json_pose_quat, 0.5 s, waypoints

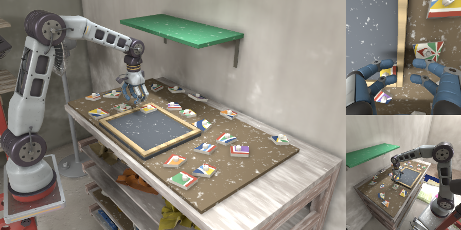R 799 165 76, 0 1 -100, -33 95 1, 36, tips 18 -26 131, 18 26 131, -18 21 131, -18 -22 131. Base. Camera 396 -1129 712, 37 80 -47, 91 -42 0
{"arm": {"position": [0.799, 0.165, 0.076], "rotation": [0.002, 0.165, -0.986, -0.005], "gripper": 0.036, "thumb": [0.018, -0.026, 0.131], "index": [0.018, 0.026, 0.131], "middle": [-0.018, 0.021, 0.131], "ring": [-0.018, -0.022, 0.131]}, "base": [0.000, 0.000, 0.000]}

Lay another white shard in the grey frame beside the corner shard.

{"arm": {"position": [0.657, 0.208, 0.050], "rotation": [0.005, -0.082, -0.997, 0.006], "gripper": 0.035, "index": [0.018, 0.025, 0.131], "middle": [-0.018, 0.025, 0.131], "ring": [-0.018, -0.025, 0.131]}}
